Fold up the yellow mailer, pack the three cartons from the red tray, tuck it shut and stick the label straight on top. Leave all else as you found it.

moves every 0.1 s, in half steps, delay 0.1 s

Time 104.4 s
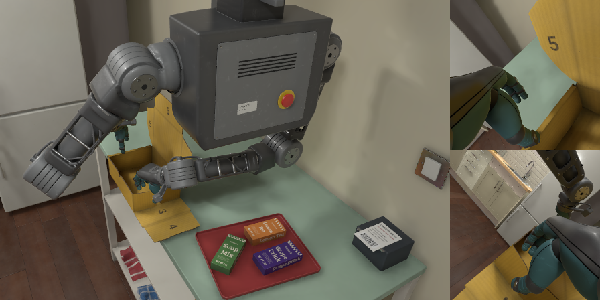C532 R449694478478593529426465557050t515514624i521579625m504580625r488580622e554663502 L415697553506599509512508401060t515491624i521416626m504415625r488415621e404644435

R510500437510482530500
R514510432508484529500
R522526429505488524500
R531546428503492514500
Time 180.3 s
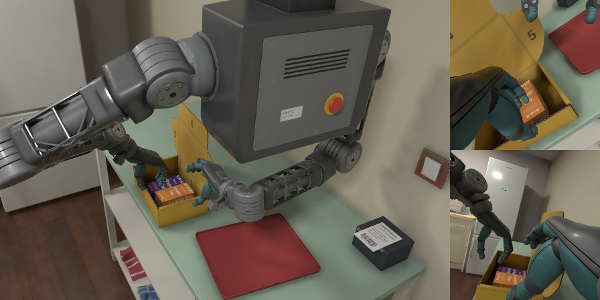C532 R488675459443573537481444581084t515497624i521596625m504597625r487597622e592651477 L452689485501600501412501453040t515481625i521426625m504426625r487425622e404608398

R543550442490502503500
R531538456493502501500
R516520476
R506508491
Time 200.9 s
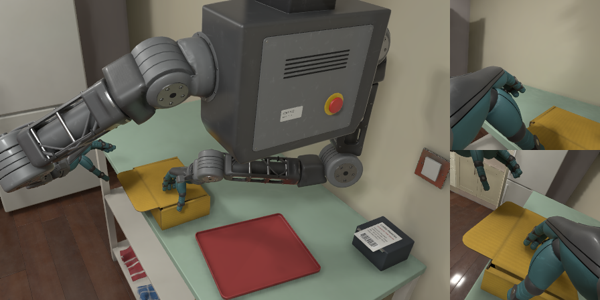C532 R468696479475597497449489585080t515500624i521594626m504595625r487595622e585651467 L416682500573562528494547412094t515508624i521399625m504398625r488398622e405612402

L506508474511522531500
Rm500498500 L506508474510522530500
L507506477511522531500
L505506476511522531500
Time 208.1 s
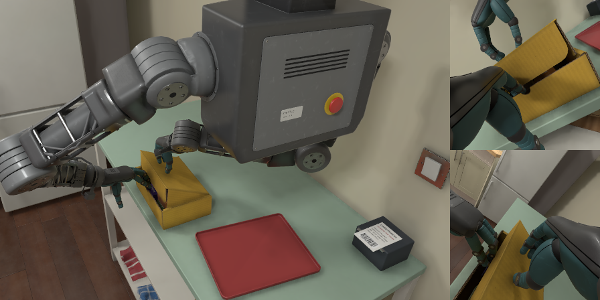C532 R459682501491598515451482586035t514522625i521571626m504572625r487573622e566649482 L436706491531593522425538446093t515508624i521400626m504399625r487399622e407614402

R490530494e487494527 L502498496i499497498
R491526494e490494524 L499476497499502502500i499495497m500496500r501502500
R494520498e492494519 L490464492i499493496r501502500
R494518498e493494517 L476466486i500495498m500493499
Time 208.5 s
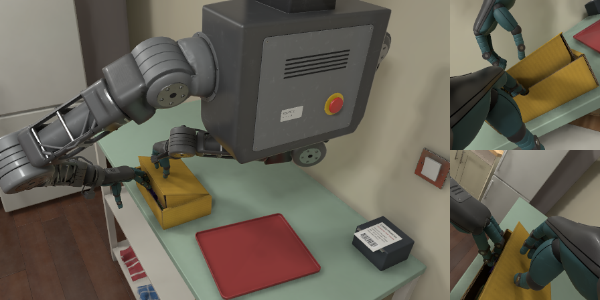C532 R457686499492598515451483586035t513522624i521571626m504572625r487573622e563648487 L436703490530593521424536446094t515508624i520398625m504400627r488400622e405612400

R494520498t503500500e492496514 L466476478t500488500i501508499m500496498r500498500
R495522496e490496513 L473484472502502496500t500487500i501513500m500498499
R493526495t503500500e490494515 L493486458502502494500t500488500i500515501
R493530495e487492521 L526484441504502491500t500489500i500514501
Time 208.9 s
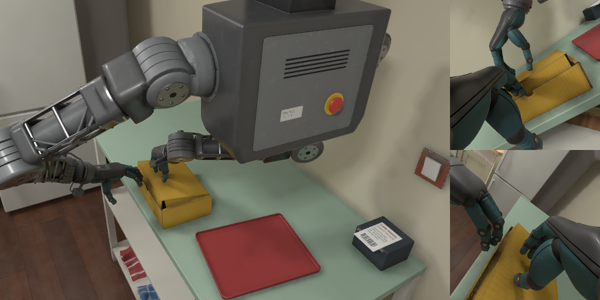C532 R456691499492598515451483586035t514522624i521571626m504572625r487573622e562647491 L431698484532592522425538447078t515496624i521410625m504396625r488398622e404607396

R493534497t503499500e486490524 L555482427506504490500t500488500i500514500
R494536498e485488526 L569482420507504488500t500487500i500512500
R496530498e487490521 L572482417508504486500t500488500i500512500
R498516499e494496510 L572482417506504485500t500490500i500511500
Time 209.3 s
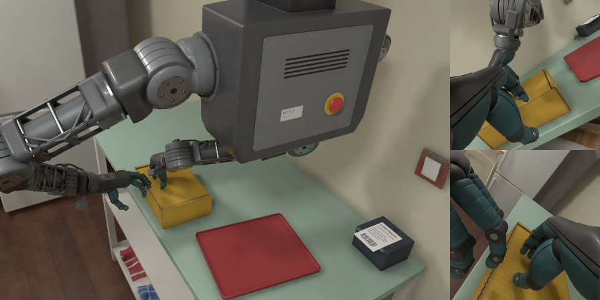C532 R454696498491598515451483585035t514522624i521571626m504572625r487573622e559645495 L444694469540588525427547451057t515482625i521425625m504396625r488398622e404600385

R504506502500502500500t501503501i500495500m500495500r500494500e500500504 L574482418506506485500t500492500i500505500
R507488503 L580482420508506486500t500497500i500502500m500501501r500499500
R521476513497504501500m500495500 L586484427508504486500t501496499i500504499m500506501r499500500
R546476530492510503500t500502500i500497499m500499500 L592486438505504487500t500500499i500503500m500504500r500503500
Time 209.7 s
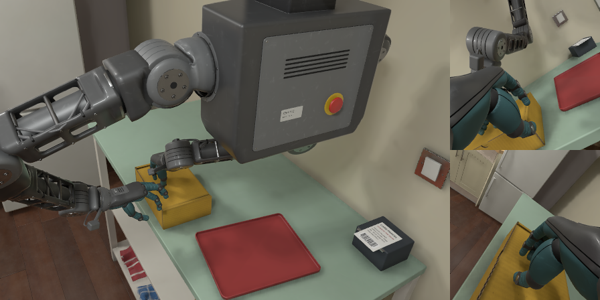C532 R456694499492599514452484586028t515525625i521567626m504567625r487567622e560645497 L461690452549582528430556456046t515475624i521432625m504397626r488397622e405595378

R572488546488514504500t501511497i499493498m500497499 L598490449505504489500t500499500m500511500r500511500
R582492553486516503500t500502500i499500500m500499500e580504530 L605494458506504490500m500511500r500511500
R583494551485516505500i500502500e580500530 L609496471506502491500t500500501m500512500r500511500
R579494551485516505500 L611498482505502493500t500499500m500512500r500511500
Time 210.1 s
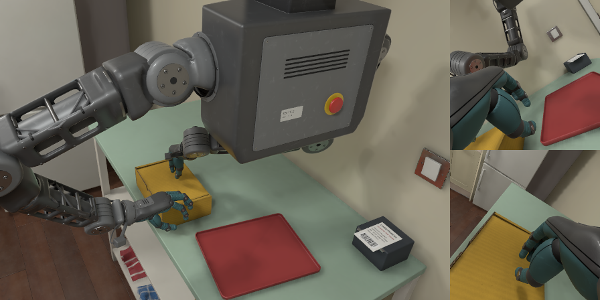C532 R472692508490599505462491592022t516529624i521565625m504566625r487567622e576646503 L482688444555578530434563459037t515474624i521434625m504410626r488409622e407597375

R573496545486514503500 L612502489502502494500t500498500m500512500r500511500
R557496536488510502500 L613502494502502494500m500512500r500511500
R536498523493506501500 L613502494502502494500t500499500m500512500r500512500
R517500511 L614502496504502495500m500513500r500512500
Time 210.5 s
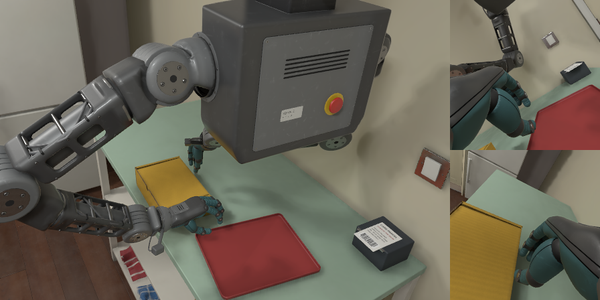C532 R484691516488599497469499595024t515527625i521566625m504566625r487567622e588645505 L506688442559575531436566462029t515473624i521434625m504424626r488423622e414609374

L613504498504502495500t501489497i500506498m500502499r500510500
L614504496504502495500t499500500i500499500m500504500r500504500
L614502496504502495500t500502500i500499500m500503500r500503500
L612502496504502495500
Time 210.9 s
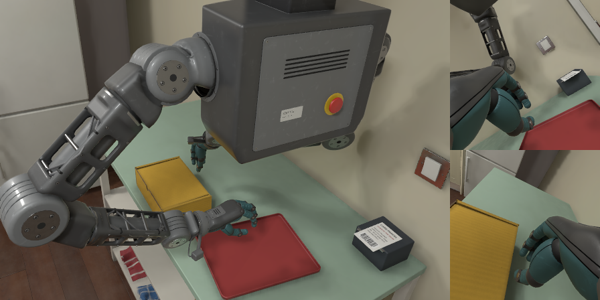C532 R484691516488599497470499595024t515527625i521566625m504566625r487567622e589645505 L530689441561572533438570465022t515470624i521435625m504431626r488432622e425622374

L611504497502502494500
L614504496502502494500
L614502496502500494500
L614502496503500497500
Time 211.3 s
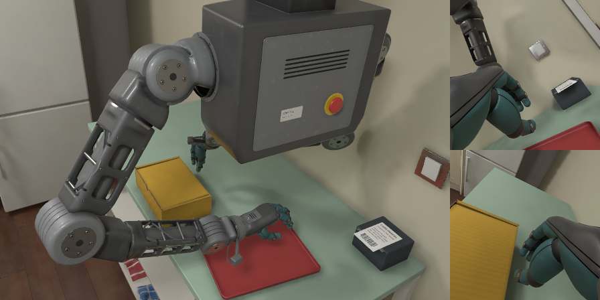C532 R484691516488599497470499595024t515527625i521566625m504566625r487567622e589645505 L556689441565568534441573467024t515473624i521434625m504434626r488433622e440634376

L612502496503502497500
L609502497504502495500
L598502497502502494500
L581502498502502496500
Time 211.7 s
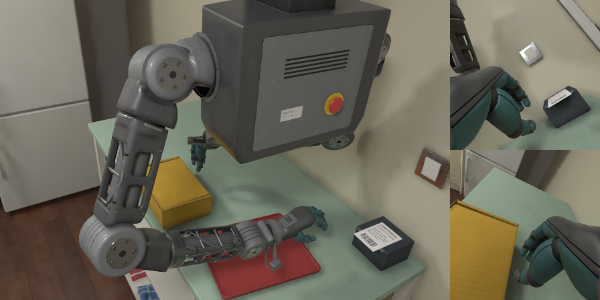C532 R484691516488599497470499595024t515527625i521566625m504566625r487567622e589645505 L578689440567565535443576469024t515473624i521434625m504434626r488433622e457641377

L554502500
L526500500
L505500498500500500500
hold
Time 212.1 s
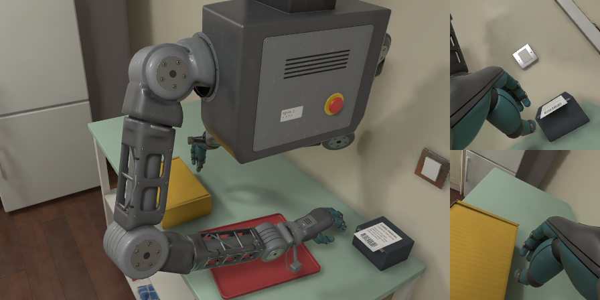C532 R484691516488599497470499595024t515527625i521566625m504566625r487567622e589645505 L583689440568565535443576470024t515473624i521434625m504434626r488433622e463643378

L498500499
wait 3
R501498498
hold
hold
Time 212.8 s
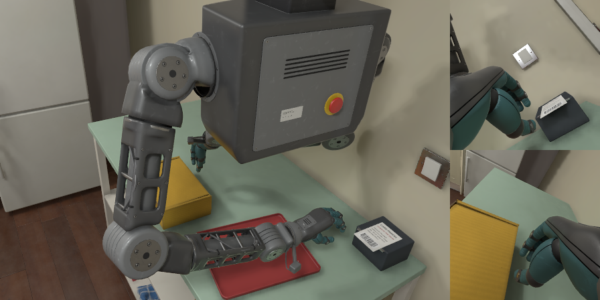C532 R484691516488599497470499595024t515527625i521566625m504566625r487567622e589645505 L583689440568565535443576470024t515473624i521434625m504434626r488433622e463643378

hold
L518512499
L536524497
R502502501 L556534495501500498500
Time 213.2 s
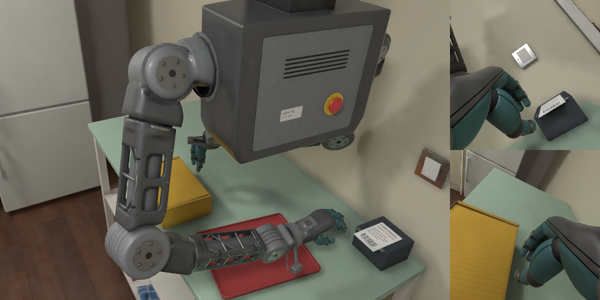C532 R484691516488599497470499595024t515527625i521566625m504566625r487567622e589645505 L587692440568565535443576470024t515473624i521434625m504434626r488433622e467643379

L564540496
L560534501
L553522507
L542512513
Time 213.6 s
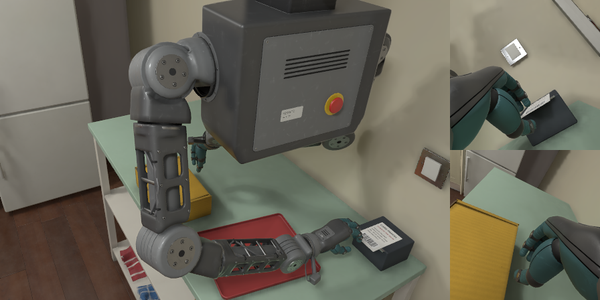C532 R484691516488599497470499595024t515527625i521566625m504566625r487567622e589645505 L599698439568564535443577470024t515473624i521434625m504434626r488433622e481645381

L539506516
L536502519
L532500517
L520500510
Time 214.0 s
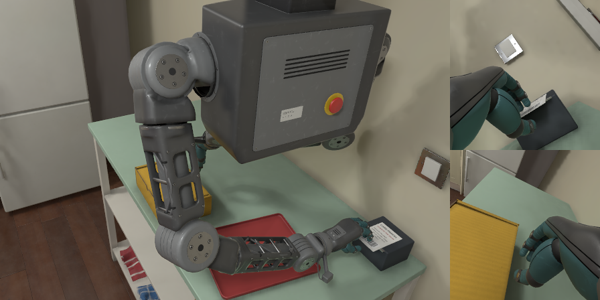C532 R484691516488599497470499595024t515527625i521566625m504566625r487567622e589645505 L606699443568564536443577470024t515473624i521434625m504434626r488433622e489645385

hold
hold
L500500500t500496500i500504500m500505500r500506500
hold
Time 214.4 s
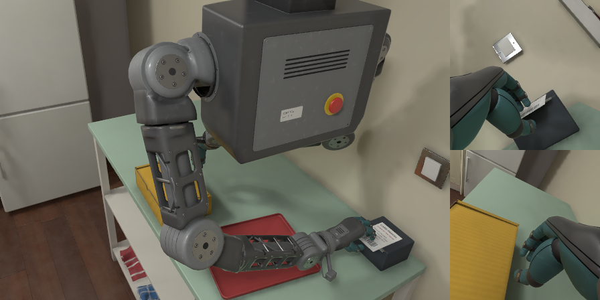C532 R484691516488599497470499595024t515527625i521566625m504566625r487567622e589645505 L607699443568564535443577470021t515472624i521436625m504436626r488436622e489645386

Li500504500m500506499r500506500
Lt500496500i500504500m500506499r500506500
Li500504500m500505500r500506500
Lt500497500i500504500m500504500r500506500
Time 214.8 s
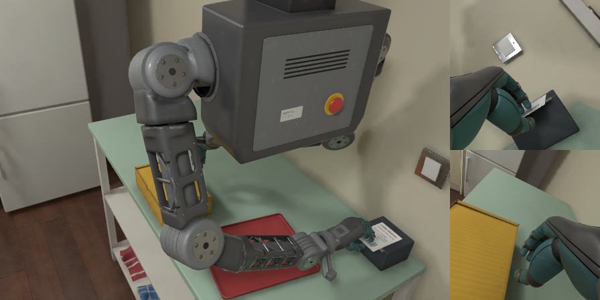C532 R484691516488599497470499595024t515527625i521566625m504566625r487567622e589645505 L607699443568564535443577470011t515468624i521440625m504442625r488442622e490645386

Lt500496500i500505500r500506499
Lt500496500i500505500m500499500r500505499
Lt500496500i500505500
Lt499500500i500502500m500501500r500501500
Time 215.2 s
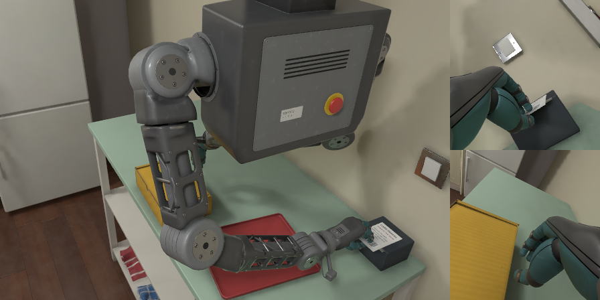C532 R484691516488599497470499595024t515527625i521566625m504566625r487567622e589645505 L607699443568564535443577470006t515465625i521445626m504442625r487447622e489645386

Lt500495498i500503498m500502499r500502499
Lt501489496i500505497m500504498
Lt502486495i499507497m500504498r501503499
hold
Lt501489497i499507498r501503499
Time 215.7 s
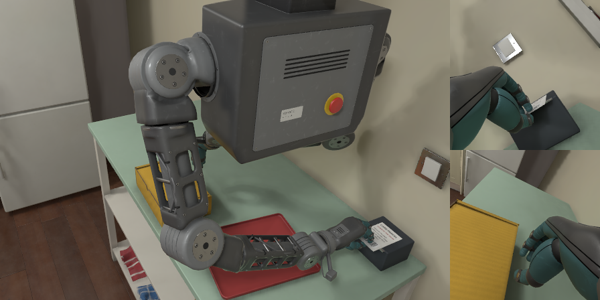C532 R484691516488599497470499595024t515527625i521566625m504566625r487567622e589645505 L607699443568564536443577470002t515462623i521445625m504443625r487447622e489645386

Lt501491497m500505498r500504498
hold
hold
L493484497i500507497
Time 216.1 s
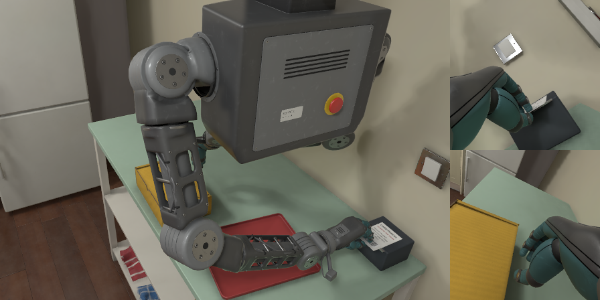C532 R484691516488599497470499595024t515527625i521566625m504566625r487567622e589645505 L607699443568564536444577471002t515461623i521446625m504444625r487447622e489645386

L483466493
L472454484
L463450479i499507498r501500500
L447446470r500499501
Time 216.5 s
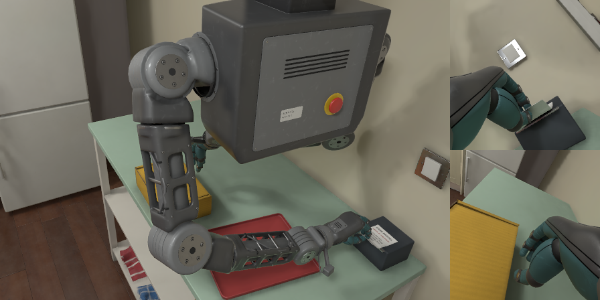C532 R484691516488599497470499595024t515527625i521566625m504566625r487567622e589645505 L602690441568564535443576470000t516458622i521447624m504446624r488450620e481645381

L424448463
L405454464i500507497
L398460476r500501500
L391472497503498499500
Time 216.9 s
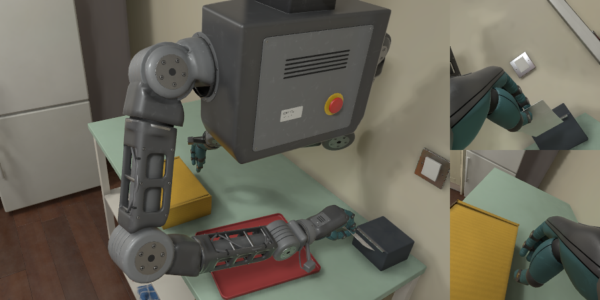C532 R484691516488599497470499595024t515527625i521566625m504566625r487567622e589645505 L582680434568564535443576470000t516459622i521448625m504446624r488449621e461640374

L385486512
L383494522
L384496524
L384496524
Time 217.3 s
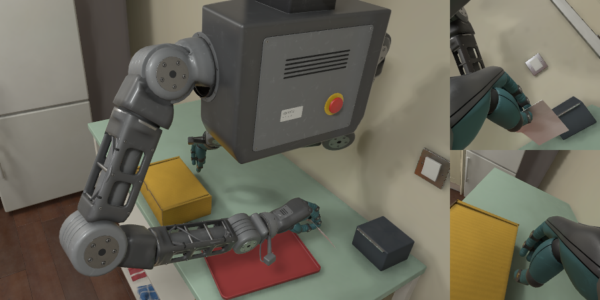C532 R484691516488599497470499595024t515527625i521566625m504566625r487567622e589645505 L560678438568564536443577470000t516459622i521448625m504446624r488450621e441633374

L385496523
L384496524500498500500
L385496523
L385496523
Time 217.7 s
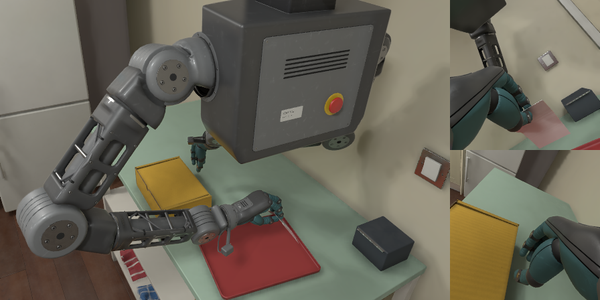C532 R484691516488599497470499595024t515527625i521566625m504566625r487567622e589645505 L536677442567564536444577470000t516459622i521448625m504446624r488450621e425623374

L384496524
L384496524
L385496523500498500500
L385496523
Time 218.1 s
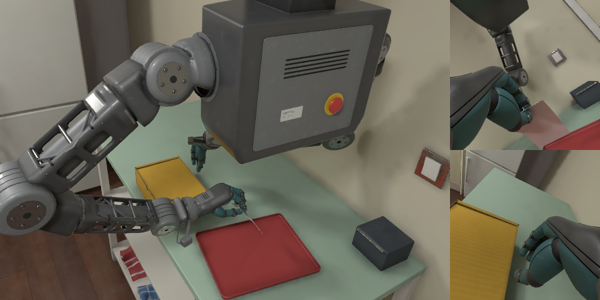C532 R484691516488599497470499595024t515527625i521566625m504566625r487567622e589645505 L509676448567564537444577469000t516459622i521448625m504446624r488450621e414611376

L384496524
L386496531
L389496539t500494498r500501500
L400496555
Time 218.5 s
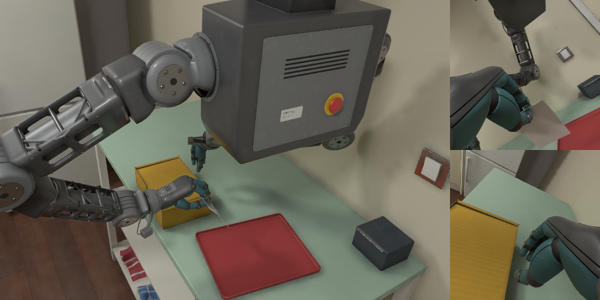C532 R484691516488599497470499595024t515527625i521566625m504566625r487567622e589645505 L488676453567564537444577469000t516459622i521448625m504446624r488450621e408602378

L411496572
L427498589500498500500
L442500602
L455500607
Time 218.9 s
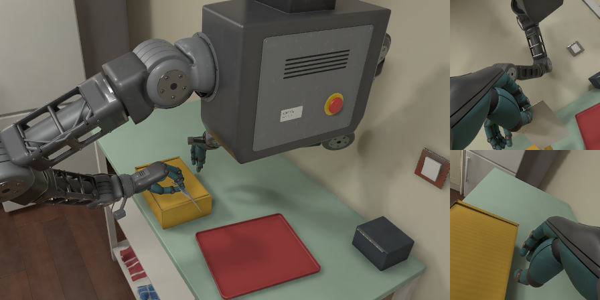C532 R484691516488599497470499595024t515527625i521566625m504566625r487567622e589645505 L472675471567564537444577469000t515459622i521448624m504446624r488451621e407605384

L462498610
L464498611
L465500607
L472500590
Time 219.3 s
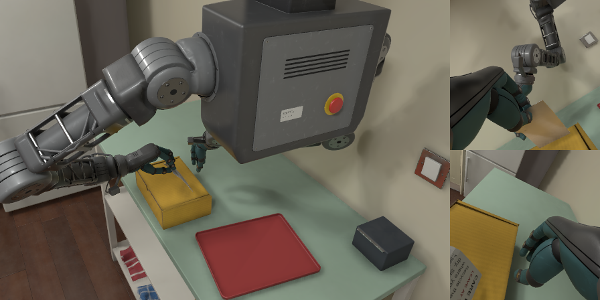C532 R484691516488599498470499595024t515527625i521566625m504566625r487567622e589645505 L465675493567564537444577469000t515459622i521448624m504446624r488451621e408615398

L479500567
L488500536
L495500513
hold
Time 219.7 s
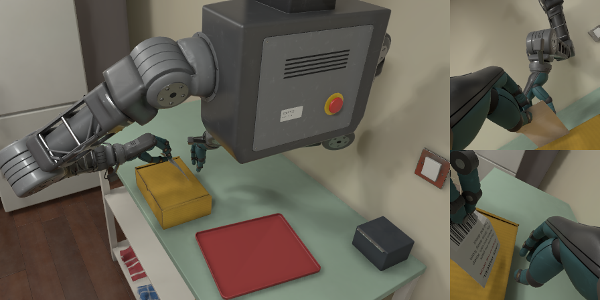C532 R484691516488599497470499595024t515527625i521566625m504566625r487567622e589645505 L462675503567564537444577468000t515459622i521448624m504446624r488451621e409618405

hold
L500516500500498500500
L498530499500496500500
L493538497500496500500
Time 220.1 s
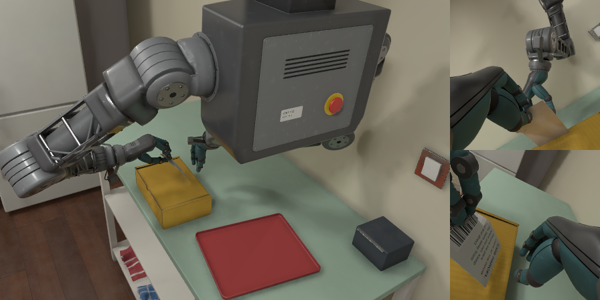C532 R484691516488599497470499595024t515527625i521566625m504566625r487567622e589645505 L462679503566564538445577467000t515459622i521448624m504446624r488451621e410619405

L486534492
L482534491
L482536491
L482536491
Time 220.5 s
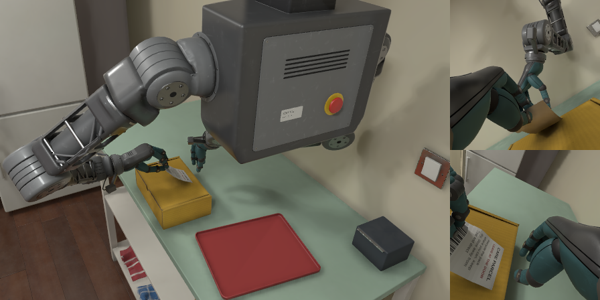C532 R484691516488599497470499595024t515527625i521566625m504566625r487567622e589645505 L458686501566564539445577467000t515459622i521448624m504446624r488451621e412622406

L484536491
L488536493
L493534495
L497522497t499495499i499508497r500501500
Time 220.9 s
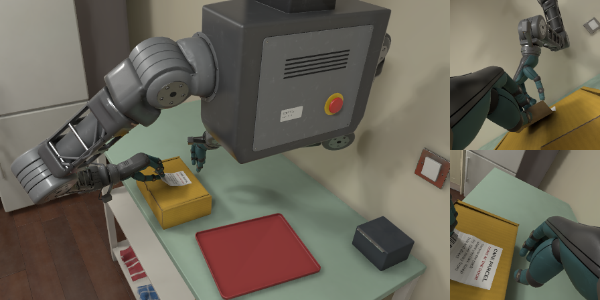C532 R484691516488599497470499595024t515527625i521566625m504566625r487567622e589645505 L456693500566564539445577467000t515459622i521448624m504446624r488451621e414625408

L498508499
hold
hold
R484502491 Lt500493498m500503500r500503499
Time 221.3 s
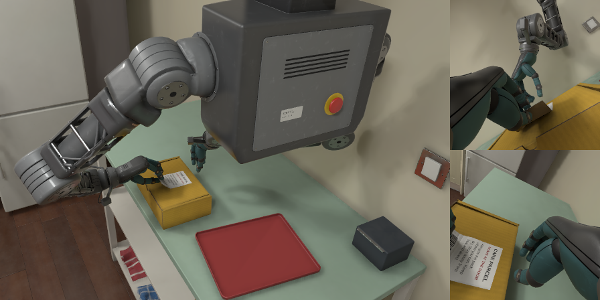C532 R484691516488599497470499595024t515527625i521566625m504566625r487567622e589645505 L455694499566564539445577467000t515459623i520448625m504446624r487450622e414625409

R466506482
R448510473e447506487
R447514472e443504486
R460522477e456504486
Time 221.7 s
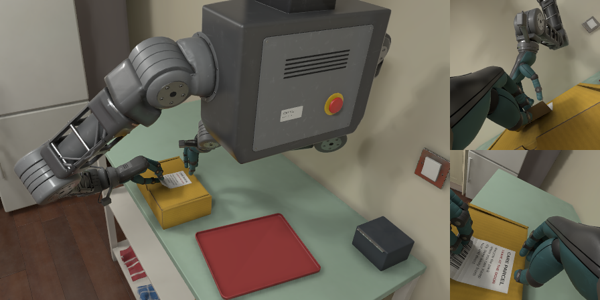C532 R474694511488599497470499595024t515527625i521566625m504566625r487567622e580646502 L455694499566564539444576467000t515459623i520448625m504447625r487451622e414625409

R479528487 Lt500494498i500506497
R496528494 Lt500498499i500502499m500501499r500501500
R502524496 Lt500501500i500499500m500499500r500499500
R504522495m500501501 Lt500503500i500497500m500496500r500496500
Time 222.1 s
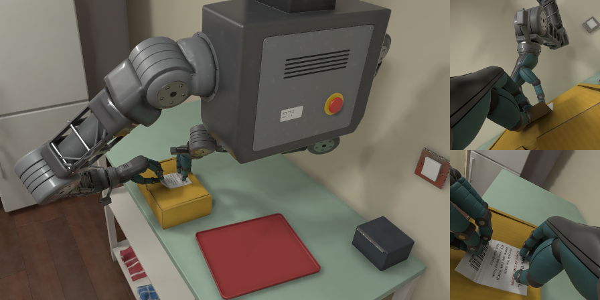C532 R472696510488599498470498595024t514527624i521566625m504565624r487567622e577647501 L455694499566564539444576467000t515460623i520448625m504447624r487451622e414625409

R506522496m500502501 Lt500505500i500495500m500494500r500496499
Lt500520500i500482500m500484500r499477500
Lt500522501i500483501m500485501r500480501
Rt502500500m500502502 Lt500522500m500488501r501485500
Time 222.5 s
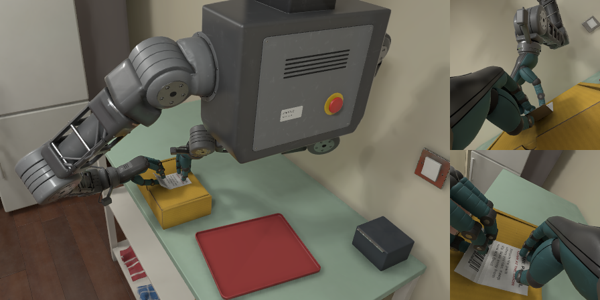C532 R472697510488599497470499595024t514527624i521566625m504565624r487567622e577647501 L456694500566564539445577467026t515475624i520433625m504433625r486433622e415626409

L495498496t500515500i501495501r501494500
Rm500503502 L482498486
Rt502501500m500503502 L466496478t499512500
Rt501507499i500497500m500500501 L451494472499498502500t499512500
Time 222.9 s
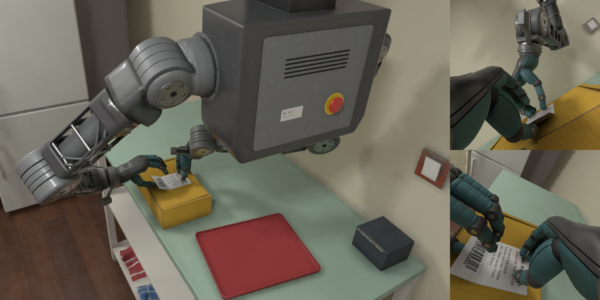C532 R472697509487599497469499595024t518527624i521566625m504565624r488566622e577647500 L454693499567564539445577468037t515480623i521428626m504428625r487428622e414625408

Rt498514497i499493499m500498500 L446494469
Rt497518495i499491498m500498500 L437500464497500507500
Rt494495501i500503500m499505502 L432514460494502510500t499507501
Rt494493501m499505503 L444544467494504510500t499504501
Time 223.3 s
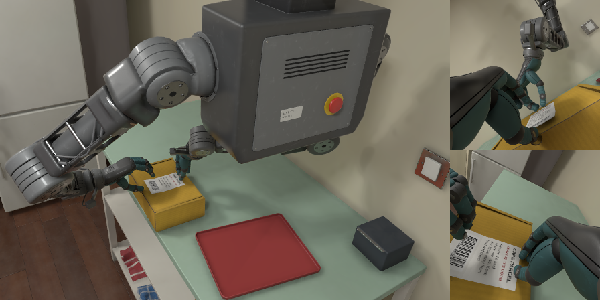C532 R472697509487599497470498595015t519533623i521562624m504563623r488566622e577647500 L441695491564567537442574466046t515490624i521428626m504428625r487427622e411621405

Rt493491502m499506504 L458566476494504510500t500493501
Rt493491502i500502501 L477570487t500489501
Rt492491502m499509504 L496562494t501490500
Rt492490501m500510504 L505542498
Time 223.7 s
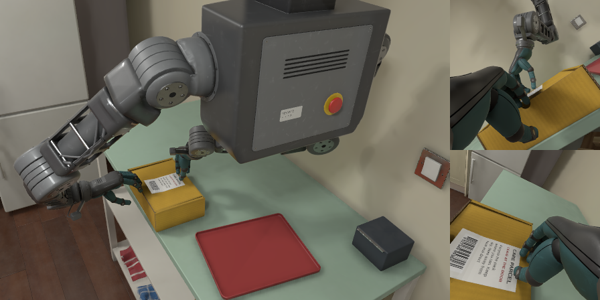C532 R471697509487599498470498595019t517531624i521566625m504562624r488566622e577647500 L435705489563568536440573467044t515480625i522423626m504419626r487422622e415626412

Rt492490502m500511504 Li499504499m500508499r500504499
Rt492489502m500511504 Lt500499500i499508499m500513499r500508499
Rt492488502m500512505 Li499510499m500516499r500510498
Li499511498m500517498r500511498
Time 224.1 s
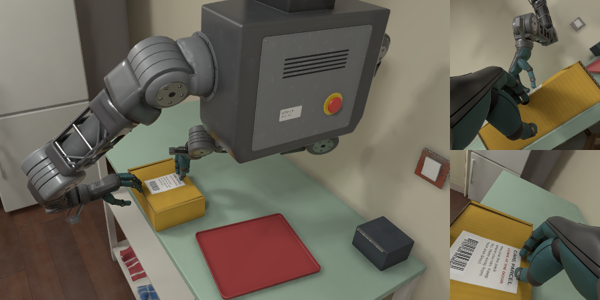C532 R471696509487599498470498595020t516531624i521566626m504564624r488566622e577647500 L435705489564568537440574468044t515478625i522422626m504418626r487421622e416627414

Rt492487501m500511504 Li499512498m500519498r501512498
Rm500512504 Li499513498m500520497r501513498
Rt492486501m500513504 L512530498i499513498m501521497r501513498
Rt492486501 Li498514498m501522497r500513498
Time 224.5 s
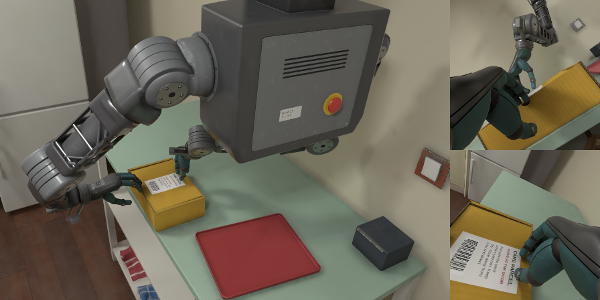C532 R471696510487599498470498595020t516530624i521566626m504564624r488566622e577647500 L436705489564567537440574469041t515478625i522424625m504421626r488424622e416627414

Rt492485501m500514505 Li498514498m501523496r500514498
L506526496t500506500i498507499m500516497r500506499
Rt491484501m500514505 L500514496i499505499
Rm500515505 L494508489t500506500r500504498
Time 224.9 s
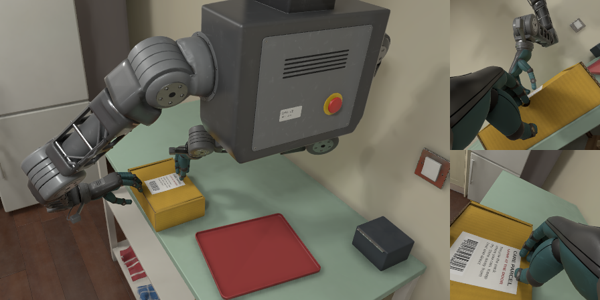C532 R471696510486599498470498595024t513527624i521566626m505565625r488566622e576647500 L436704489564568536440573468043t515483625i520427625m504423625r488425622e415627413

R512518496t492484501 L490512481491496505500i500503499m500514497r500503498
R509516499m499514504 L493520480494496504500i500496501
R507514499t496491501m499514504 L505530487i501493501m500513497r501500500
R502514496t498494501 L515532495i501493501r500495501
